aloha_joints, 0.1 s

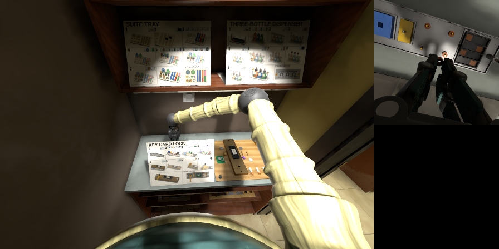R joints 97 12 56 83 -78 -59 -114, 785 59 99, 0 0 -100, 0 -100 0, 11. Torso joints 839. Base. Camera 135 -4 846, 76 -4 -65, -5 -100 0
[1.687, 0.214, 0.972, 1.455, -1.364, -1.023, -1.993, 0.09, 0.839, 0.000, 0.000, 0.000]

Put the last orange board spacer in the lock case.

[1.649, 0.153, 0.973, 1.401, -1.372, -1.010, -1.974, 0.05, 0.839, 0.000, 0.000, 0.000]
